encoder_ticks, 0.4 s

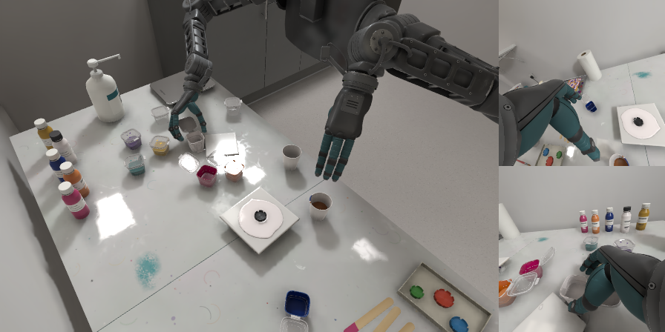R joints 48 56 -73 119 -154 40 -79, 510 -80 51, 8 65 -75, 99 -12 0, 66, tips 15 6 125, 21 87 126, 4 87 125, -13 87 122. L joints 8 86 15 133 65 -93 70, 439 397 294, 9 -2 -100, -85 -52 -6, 96, tips 15 12 123, 21 -106 124, 4 -106 125, -13 -107 122. Torso joints 336. Base. Camera 867 682 787, -42 -53 -74, -79 61 0
2590,2682,1212,3404,292,2504,1147,66,15,6,125,21,87,126,4,87,125,-13,87,122,2136,3029,2216,3564,2783,986,2848,96,15,12,123,21,-106,124,4,-106,125,-13,-107,122,336,0,0,2048

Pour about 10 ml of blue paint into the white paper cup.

2658,2791,1236,3476,441,2503,1082,66,15,6,125,21,87,126,4,88,125,-13,88,122,2137,3029,2217,3564,2783,985,2847,96,15,12,123,21,-106,124,4,-106,125,-13,-107,122,336,0,0,2048
